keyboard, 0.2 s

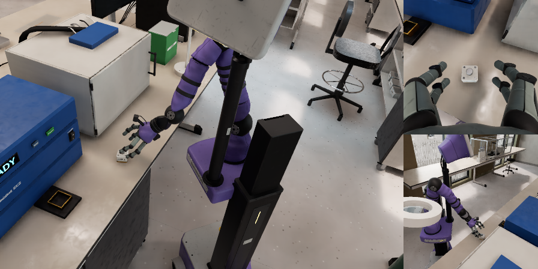R -183 946 991, -72 69 -4, -6 -1 100, 88, tips 18 -52 147, 18 52 146, -18 52 146, -18 -52 146. Camera 1031, 9 65 76, 99 -13 0

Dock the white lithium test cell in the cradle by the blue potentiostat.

> a8 f10 s2 e1 x14 thumb 0 9 0 index 0 -8 0 middle 0 -8 0 ring 0 8 0
